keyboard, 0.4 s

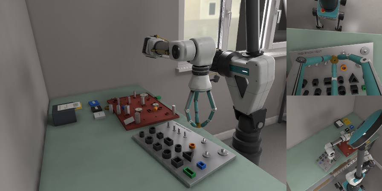R 199 377 679, 1 100 1, -6 1 -100, 20, tips 0 -16 199, 15 8 199, -14 8 199. Base. Camera 1301, -2 34 94, 100 5 0

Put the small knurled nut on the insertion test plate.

> d4 f21 s8 q2 x15
